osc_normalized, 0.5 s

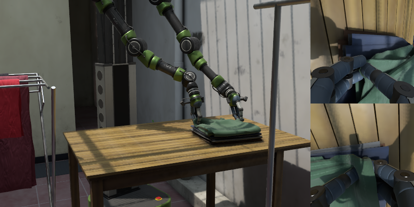R 566 82 871, 3 10 -99, -92 39 1, 0, tips 0 -10 145, 12 6 147, -12 5 147. L 690 290 878, 55 -17 -82, 72 -39 57, 0, tips 0 6 146, 12 -3 147, -12 -4 148. Base. Camera 1918 -1272 1328, -77 61 -18, 62 78 -1

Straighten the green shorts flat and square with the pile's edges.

[0.000, 0.000, 0.000, 0.000, 0.000, 0.000, 1.00, 0.000, 0.000, 0.000, 0.000, 0.000, 0.000, 0.000, 0.000, 0.000, 0.013, 0.032, 0.008, 0.007, 0.008, 0.014, 1.00, 0.000, 0.000, 0.000, 0.000, 0.000, 0.000, 0.000, 0.000, 0.000, 0.000, 0.000, 0.000]
